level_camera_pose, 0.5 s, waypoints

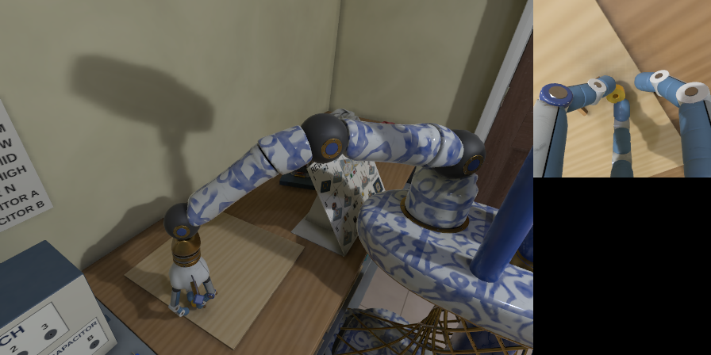R -184 642 446, -4 100 -5, -100 -4 8, 23, tips 0 -16 146, 20 11 146, -17 9 148. Base. Camera 681, 0 53 85, 100 0 0
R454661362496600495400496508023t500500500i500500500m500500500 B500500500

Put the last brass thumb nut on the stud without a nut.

R452658379496600495400496508008t500505498m505493497
